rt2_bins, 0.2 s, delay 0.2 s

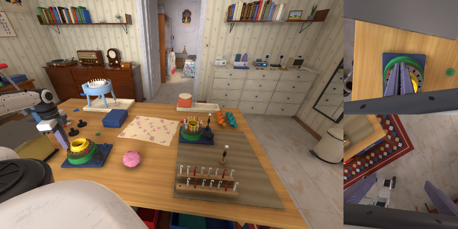R 432 -251 383, 0 0 -100, 0 -100 0, 128. L 106 778 94, 0 0 -100, 53 85 0, 3. Base. Head 46 32. Camera 133 64 573, 59 61 -52, 72 -70 0

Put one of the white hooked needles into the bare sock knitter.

0 128 128 128 128 128 128 0 128 128 136 128 128 128 219 128 128 128 128 128
